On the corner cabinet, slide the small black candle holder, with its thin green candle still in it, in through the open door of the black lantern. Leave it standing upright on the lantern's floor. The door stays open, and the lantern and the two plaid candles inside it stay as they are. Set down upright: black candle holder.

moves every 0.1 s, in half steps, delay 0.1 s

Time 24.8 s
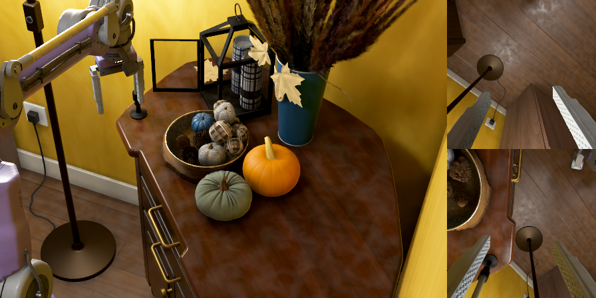C546 R449775553500600500408500461080e412690458 L334752560500600500408500461080e331719464

hold
R498502502500498498500
R496504504498494494500
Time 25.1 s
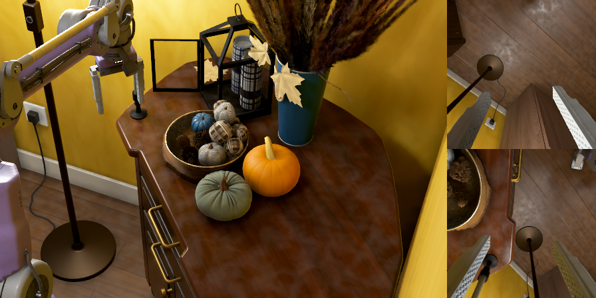C546 R449775553500600500408500461080e412690458 L334752560500600500408500461080e331719464

R493506508493488488500
R489510513491480483495
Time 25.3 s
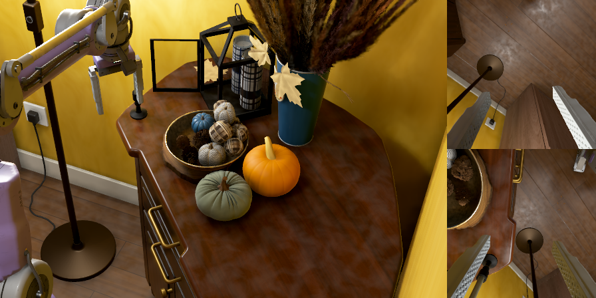C546 R448775554503600499409502458080e412690458 L334751560500600500408500461080e331719464

R487514517490476477500
R485516521488474475496
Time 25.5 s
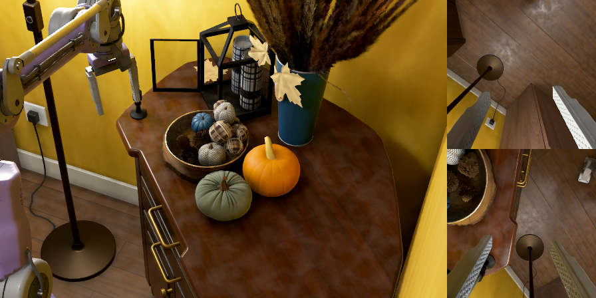C546 R446777556513599495415509449075e412691461 L334752560500600500408500461080e331719464

R484516525488474475500
R486516527488472475496
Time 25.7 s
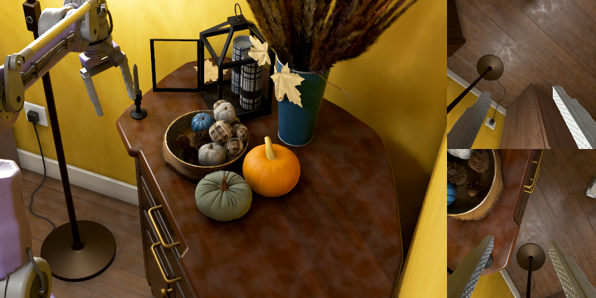C546 R445778558520598493419512442071e412692463 L334751560500600500408500461080e331719464

R486516527488472475500
R486514527488474477495
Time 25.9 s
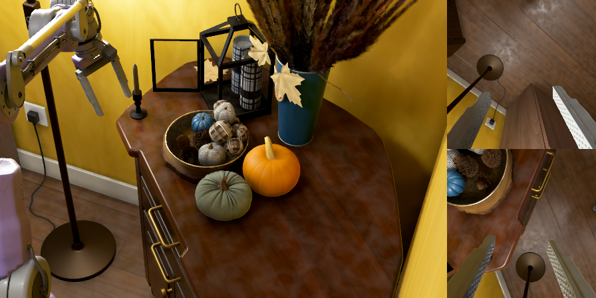C546 R444780561530595491427517433067e411693466 L334752560500600500408500461080e331718464

R486514529488474477500
R488514531488474475496
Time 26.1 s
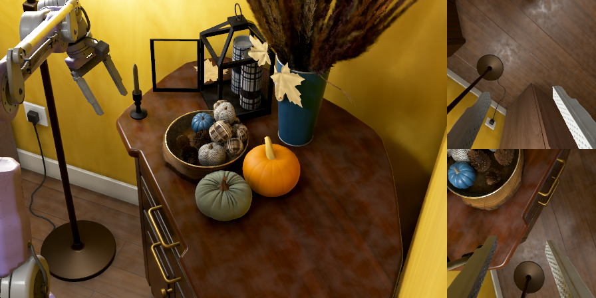C546 R442782564541591490438520424062e409696471 L334751560500600500408500461080e331719464

R488514531488474475500
R488514531488472475497
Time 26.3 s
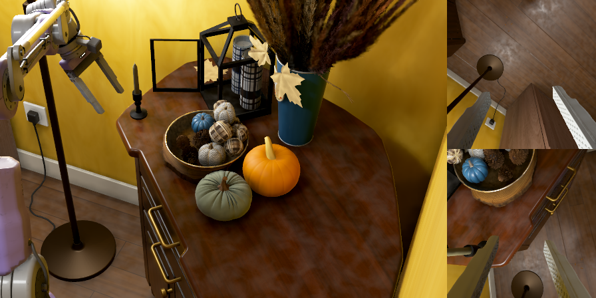C546 R441783567549587491445522419058e408697473 L334752560500600500408500461080e331718464

R488514531488472475500
R488514531488474475500
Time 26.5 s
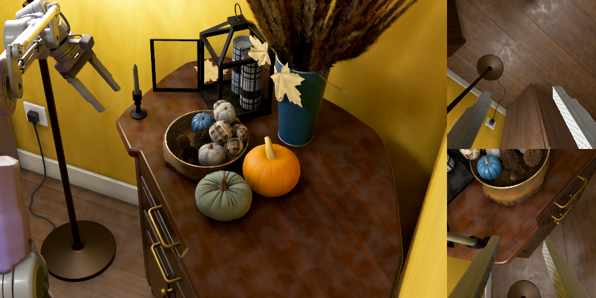C546 R440785570557582492456523413055e407699476 L334751560500600500408500461080e331719464

R490514531488474475500
R494514530488472475500
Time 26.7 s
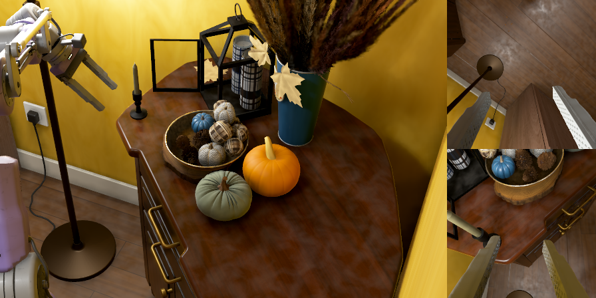C546 R438786574565576495467522408055e405701480 L334751560500600500408500461080e331719464

R494514528488472475500
R494514526488474475500
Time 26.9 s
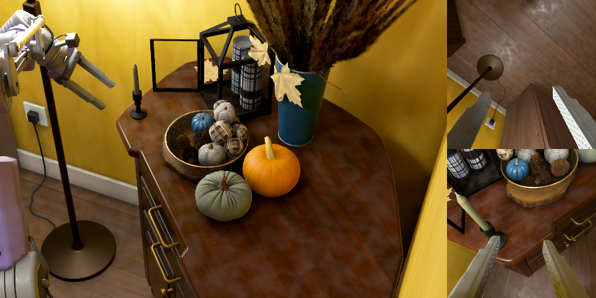C546 R438788578574567500482520404055e403705484 L334751560500600500408500461080e331719464

R496512524488474475500
R498512524488474477500
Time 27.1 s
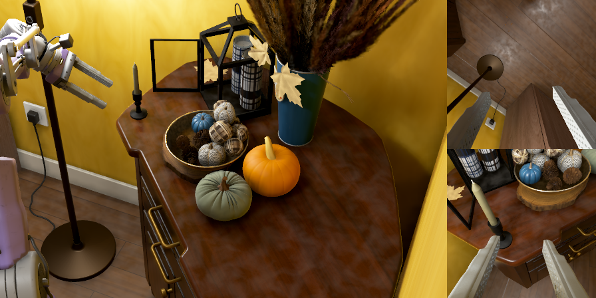C546 R437789580580560504493516402055e401707486 L334752560500600500408500461080e331719464

R501512522488472477500
R501512520488472475500
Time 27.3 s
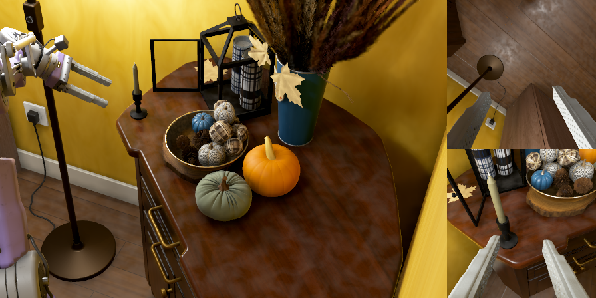C546 R437790582583555508501513401055e400708487 L334752560500600500408500461080e331719464

R503510518490474475500
R505510516490476477500
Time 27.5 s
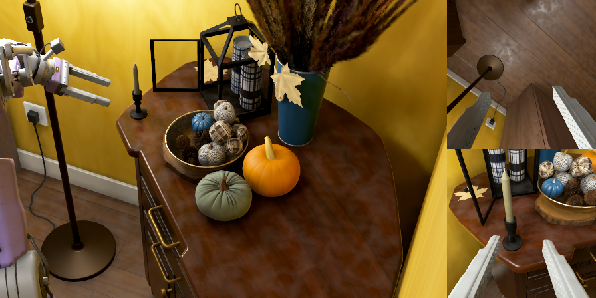C546 R437792584587548515512508401055e399709488 L334751560500600500408500461080e331719464

R507508510491480481500
R504506506493484486500
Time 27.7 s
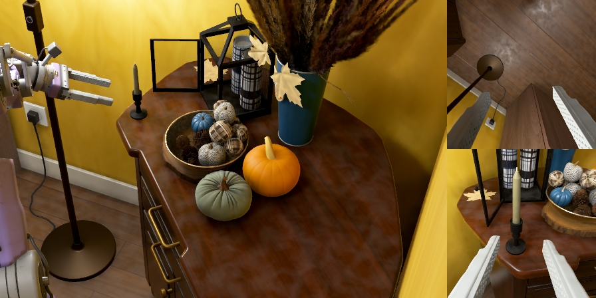C546 R438793586589541521521503402055e399711489 L334752560500600500408500461080e331719464

R502504502
hold
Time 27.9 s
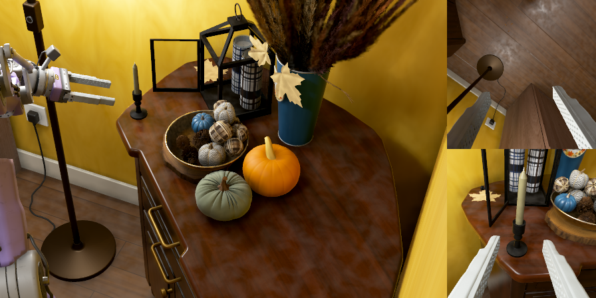C546 R438793586589538524526500404055e398711490 L334752560500600500408500461080e331719464

R500500500500500500500
R500500500
hold
R506502502
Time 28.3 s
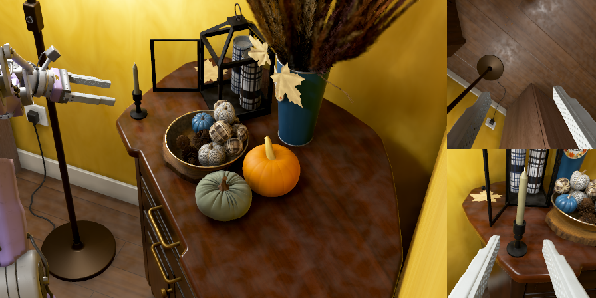C546 R438793586589538525526500404055e398711490 L334752560500600500408500461080e331719464

R516506507
R533512512
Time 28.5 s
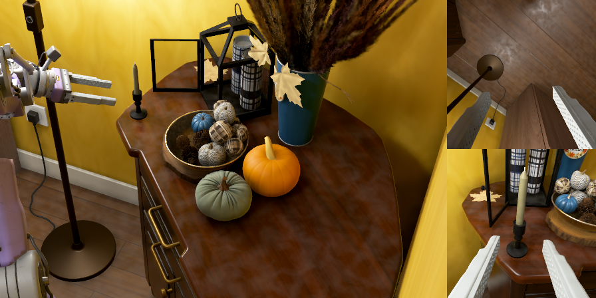C546 R439793586589538525526500404055e398711490 L334751560500600500408500461080e331719464

R549520517500500500494
R557524520
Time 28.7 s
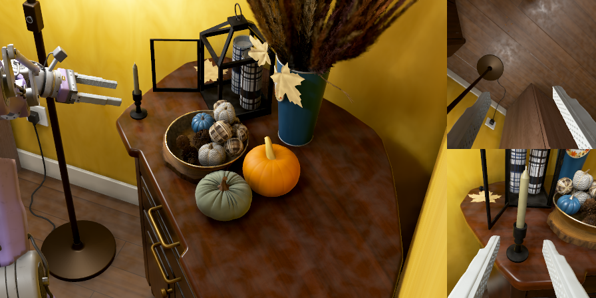C546 R443795588589538524526500404055e399712491 L334752560500600500408500461080e331719464

R557524520500500500489
R547520515
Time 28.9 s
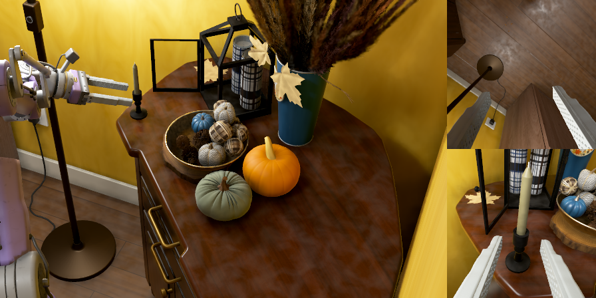C546 R450798590589537524526500404044e401714493 L334752560500600500408500461080e331718464

R535514510
R520506505
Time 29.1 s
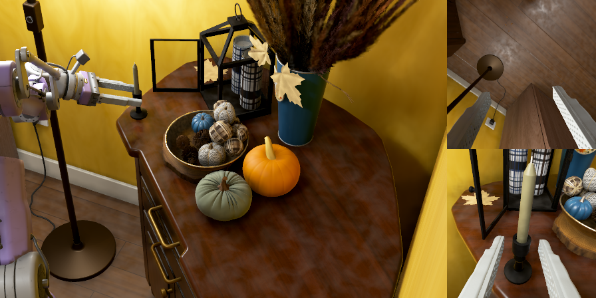C546 R455800592589537524526500404044e404716496 L334752560500600500408500461080e331719464

R508502501
hold
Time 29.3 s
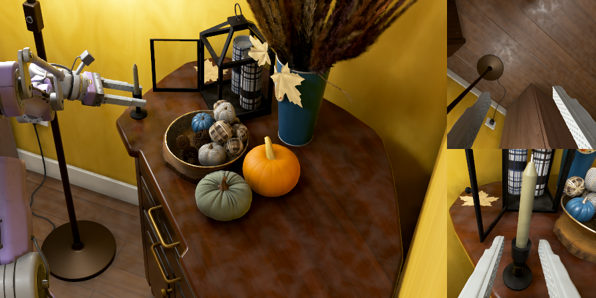C546 R456800592589537524526500404044e404717496 L334752560500600500408500461080e331719464

R498500500500498500460
R498500500500500500460
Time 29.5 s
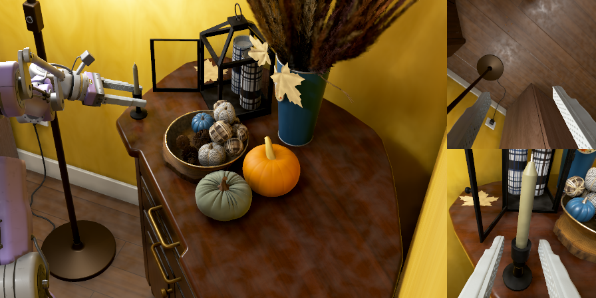C546 R456800592589538525527500404040e404716496 L334752560500600500408500461080e331719464

R500500500500500500460
hold
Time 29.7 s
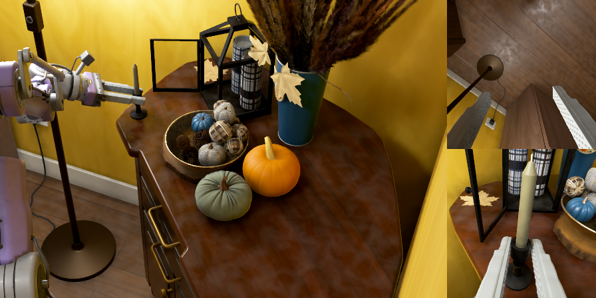C546 R456800592589537525526500404022e404716496 L334751560500600500408500461080e331719464

hold
hold
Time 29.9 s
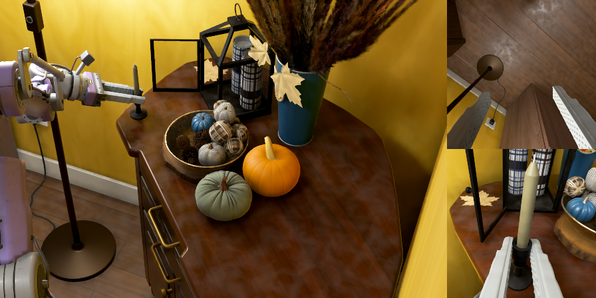C546 R456800592589538525527500404021e404716496 L334752560500600500408500461080e331719464

R500498500
R500494500
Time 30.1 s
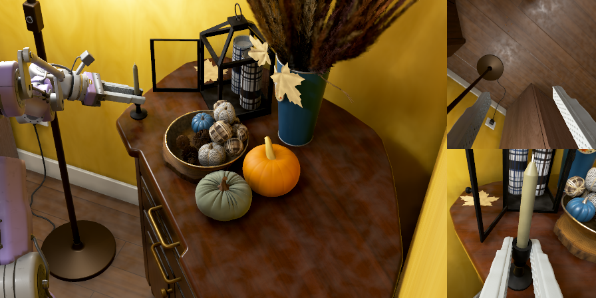C546 R456800592589538525527500404021e404716496 L334752560500600500408500461080e331719464

R500486500
R500482500
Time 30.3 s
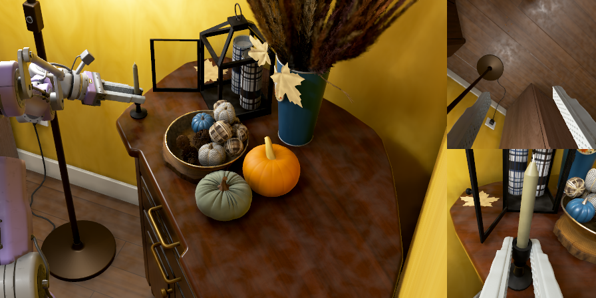C546 R456799592589538525527500404021e404716495 L334752560500600500408500461080e331719464

R500484500
hold
